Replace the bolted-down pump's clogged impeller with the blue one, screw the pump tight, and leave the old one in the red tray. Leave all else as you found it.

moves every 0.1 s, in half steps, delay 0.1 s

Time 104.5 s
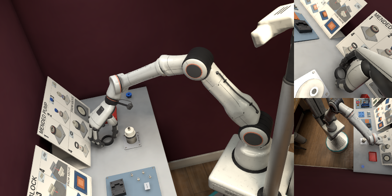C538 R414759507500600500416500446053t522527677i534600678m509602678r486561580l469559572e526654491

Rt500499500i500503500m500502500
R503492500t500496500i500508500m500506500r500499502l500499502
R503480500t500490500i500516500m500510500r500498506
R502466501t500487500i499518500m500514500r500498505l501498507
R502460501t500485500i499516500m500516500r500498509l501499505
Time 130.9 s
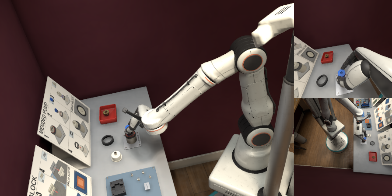C538 R445741505438577518527500596016t522539676i522589678m509564589r486560580l469560572e563634466

R502522501
R502518501
R503514500
R503512500
R502508501
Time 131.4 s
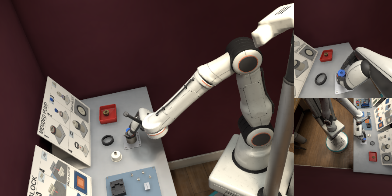C538 R445746505438577518528500596016t522539676i522589678m509564589r486560580l469560572e559635466

R502506501
R502504501
hold
hold
Rt500508498i501493498
Rt500501500i500499500
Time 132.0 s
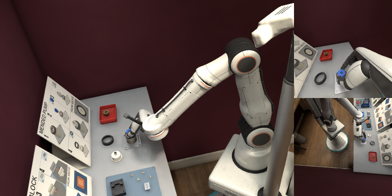C538 R445747505438577518528500596016t522539676i522588678m509564589r486560580l469560572e558635466

Rt500499500i500501500
Rt500499500i499502500
Rt500499500i499503500
R502496501t500498500i500503500
R502480501t500492500i500511500m500498504r500500504l501498504
